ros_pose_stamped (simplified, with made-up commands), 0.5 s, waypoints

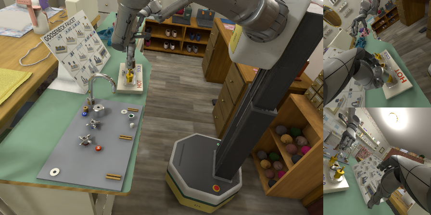R 699 -210 1031, 27 55 -79, 35 70 62, 104, tips 9 -10 133, 25 112 135, 6 113 135, -11 113 131. L 573 122 1011, -1 1 -100, -34 94 2, 39, tips 14 -23 134, 26 -78 135, 7 -79 135, -11 -47 60. Base. Camera 266 935 1479, 11 -75 -66, -96 -25 12
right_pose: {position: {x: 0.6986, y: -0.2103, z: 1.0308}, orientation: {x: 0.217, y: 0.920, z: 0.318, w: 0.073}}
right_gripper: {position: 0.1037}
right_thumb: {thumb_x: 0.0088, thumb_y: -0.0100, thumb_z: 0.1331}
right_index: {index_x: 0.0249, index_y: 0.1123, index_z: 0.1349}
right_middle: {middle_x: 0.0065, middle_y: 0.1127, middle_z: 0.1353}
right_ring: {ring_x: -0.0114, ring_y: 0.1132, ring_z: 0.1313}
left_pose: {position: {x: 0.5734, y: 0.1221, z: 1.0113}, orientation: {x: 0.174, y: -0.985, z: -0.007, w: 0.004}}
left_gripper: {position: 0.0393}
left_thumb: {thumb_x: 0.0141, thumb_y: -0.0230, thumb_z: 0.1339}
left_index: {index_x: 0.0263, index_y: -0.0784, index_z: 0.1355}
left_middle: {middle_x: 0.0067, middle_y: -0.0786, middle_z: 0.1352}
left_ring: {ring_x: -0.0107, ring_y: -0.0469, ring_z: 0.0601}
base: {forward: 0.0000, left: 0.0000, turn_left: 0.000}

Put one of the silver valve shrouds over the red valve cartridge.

right_pose: {position: {x: 0.6984, y: -0.2093, z: 1.0312}, orientation: {x: 0.217, y: 0.920, z: 0.317, w: 0.074}}
right_thumb: {thumb_x: 0.0088, thumb_y: -0.0099, thumb_z: 0.1331}
right_index: {index_x: 0.0249, index_y: 0.1122, index_z: 0.1349}
right_middle: {middle_x: 0.0065, middle_y: 0.1127, middle_z: 0.1354}
right_ring: {ring_x: -0.0114, ring_y: 0.1130, ring_z: 0.1314}
left_pose: {position: {x: 0.5787, y: 0.1127, z: 0.9645}, orientation: {x: 0.175, y: -0.985, z: -0.003, w: 0.001}}
left_gripper: {position: 0.0249}
left_thumb: {thumb_x: 0.0147, thumb_y: -0.0364, thumb_z: 0.1315}
left_index: {index_x: 0.0254, index_y: -0.0715, index_z: 0.1344}
left_middle: {middle_x: 0.0065, middle_y: -0.0712, middle_z: 0.1332}
